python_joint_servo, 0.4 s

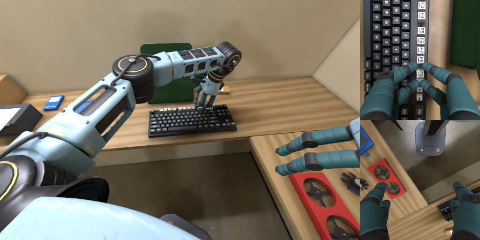R joints 117 51 -72 127 129 -108 -4, 283 -153 1255, 0 0 -100, 0 100 0, 112, tips 19 -66 131, 19 66 131, -19 66 131, -19 -66 131. L joints 92 10 -96 51 -91 103 71, 561 136 1052, -15 26 -95, 85 52 1, 6, tips 19 11 131, 19 -11 131, -19 -8 130, -19 8 130. Torso joints 779. Base. Camera 121 30 1475, 58 27 -77, 42 -91 0
right.servo_j([2.048, 0.891, -1.260, 2.220, 2.254, -1.889, -0.078])
right.gripper.move(0.112)
right.move_thumb(0.019, -0.066, 0.131)
right.move_index(0.019, 0.066, 0.131)
right.move_middle(-0.019, 0.066, 0.131)
right.move_ring(-0.019, -0.066, 0.131)
left.servo_j([1.611, 0.172, -1.676, 0.883, -1.581, 1.806, 1.248])
left.gripper.move(0.006)
left.move_thumb(0.019, 0.011, 0.131)
left.move_index(0.019, -0.011, 0.131)
left.move_middle(-0.019, -0.008, 0.130)
left.move_ring(-0.019, 0.008, 0.130)
torso.move(0.779)
base.move(0.000, 0.000, 0.000)

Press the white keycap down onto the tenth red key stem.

right.servo_j([2.053, 0.890, -1.256, 2.225, 2.262, -1.889, -0.071])
left.servo_j([1.664, 0.368, -1.676, 1.212, -1.590, 1.829, 1.185])
left.gripper.move(0.022)
left.move_thumb(0.019, 0.019, 0.131)
left.move_index(0.019, -0.020, 0.131)
left.move_middle(-0.019, -0.023, 0.132)
left.move_ring(-0.019, 0.022, 0.132)
